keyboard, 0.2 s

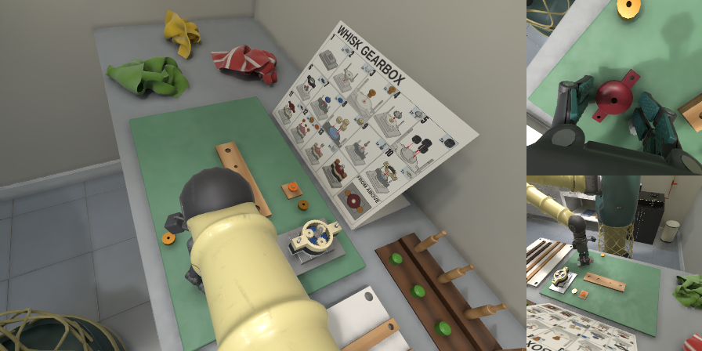R -20 509 163, 0 100 0, 57 0 82, 75. Base. Camera 1361, 10 80 60, 99 -12 0

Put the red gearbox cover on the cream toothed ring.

> a1 x15
